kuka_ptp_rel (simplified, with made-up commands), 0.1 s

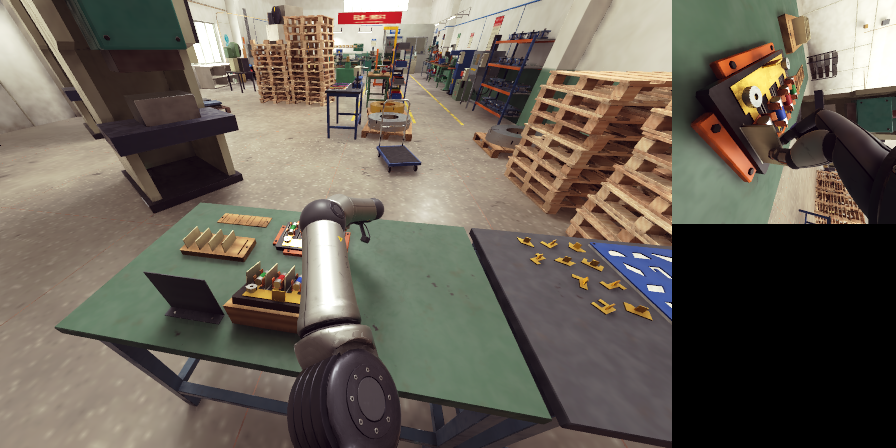R joints 123 65 -78 62 109 -68 -146, 160 -748 910, 6 -45 -89, 99 -6 9, 0, tips 12 33 105, 14 47 106, 6 37 53, -9 36 47. Torso joints 771. Base. Head -80 38. Camera 65 -89 1457, 14 -78 -62, -98 -17 0

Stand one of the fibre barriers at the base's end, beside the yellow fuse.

PTP_REL {A1 0.59, A2 -0.99, A3 -2.09, A4 0.59, A5 0.30, A6 -1.21, A7 0.93}
GRIP(2.2)
SET_thumb({thumb_x -0.1, thumb_y -2.0, thumb_z 0.1})
SET_index({index_x -1.1, index_y 1.2, index_z 0.0})
